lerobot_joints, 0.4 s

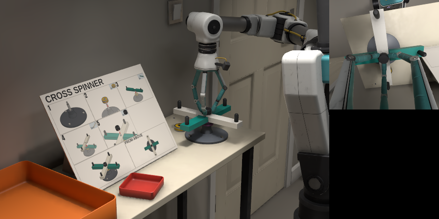R joints 98 48 -82 113 -87 97 -165, 464 -138 895, 0 0 -100, 64 77 0, 26, tips 0 -21 199, 16 10 199, -16 9 199. Torso joints 246. Base. Camera -398 1278 1476, 56 -76 -33, -81 -59 -1
{"j1.pos": 98.5, "j2.pos": 48.3, "j3.pos": -82.3, "j4.pos": 112.8, "j5.pos": -86.7, "j6.pos": 97.3, "j7.pos": -165.3, "grip.pos": 15, "thumb_x.pos": 0.0, "thumb_y.pos": -21.0, "thumb_z.pos": 198.7, "index_x.pos": 16.0, "index_y.pos": 9.7, "index_z.pos": 198.7, "middle_x.pos": -15.9, "middle_y.pos": 9.4, "middle_z.pos": 199.1, "t1.pos": 246.1, "forward.pos": 0.0, "left.pos": 0.0, "turn_left.pos": 0.0}

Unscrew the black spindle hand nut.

{"j1.pos": 99.1, "j2.pos": 48.3, "j3.pos": -83.1, "j4.pos": 112.6, "j5.pos": -86.1, "j6.pos": 97.2, "j7.pos": -167.2, "grip.pos": 7, "thumb_x.pos": 0.0, "thumb_y.pos": -19.0, "thumb_z.pos": 198.2, "index_x.pos": 14.2, "index_y.pos": 7.2, "index_z.pos": 197.8, "middle_x.pos": -13.8, "middle_y.pos": 7.5, "middle_z.pos": 198.1, "t1.pos": 246.3, "forward.pos": 0.0, "left.pos": 0.1, "turn_left.pos": 0.0}
